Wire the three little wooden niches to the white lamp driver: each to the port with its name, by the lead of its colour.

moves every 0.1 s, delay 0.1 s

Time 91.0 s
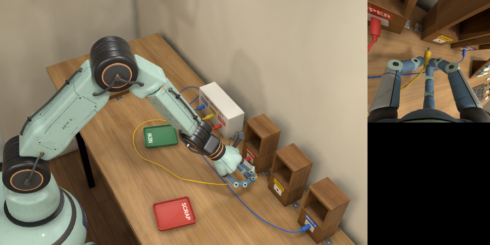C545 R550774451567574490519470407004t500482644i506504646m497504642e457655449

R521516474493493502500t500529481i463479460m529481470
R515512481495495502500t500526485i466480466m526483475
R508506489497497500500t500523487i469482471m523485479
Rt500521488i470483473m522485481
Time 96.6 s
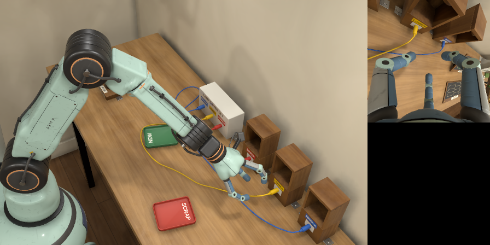C545 R542750436566574489523465409060t500462647i533519647m467520647e440640440

R490491495
R497498498
hold
hold
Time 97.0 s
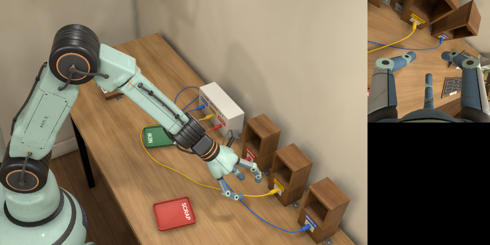C545 R539748435566574488524465409060t500462647i533519647m467520647e437638439

hold
hold
hold
hold
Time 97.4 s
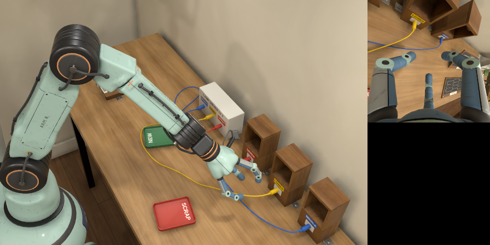C545 R539748435566574488523465409060t500462647i533519647m467520647e437638439

hold
hold
hold
hold
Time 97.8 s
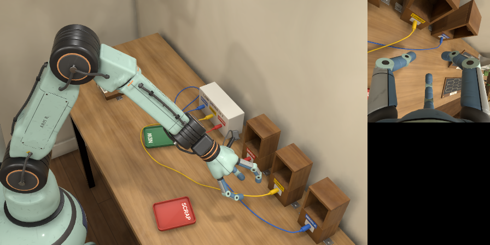C545 R539748435566574488523465409060t500462647i533519647m467520647e437638439

done
